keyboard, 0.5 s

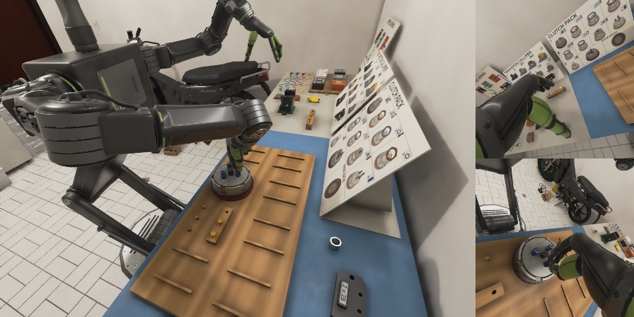R -27 400 495, 1 100 -1, -33 2 95, 3, tips 12 38 124, 23 56 125, 5 58 125, -10 43 56, -22 42 51. L 79 188 864, 0 100 0, -97 0 24, 96, tips 15 12 123, 21 -106 124, 4 -106 125, -13 -107 122, -28 -104 102. Base. Camera 505, -4 60 80, 100 7 0

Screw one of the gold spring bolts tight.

R> a1 i1 e30 x3
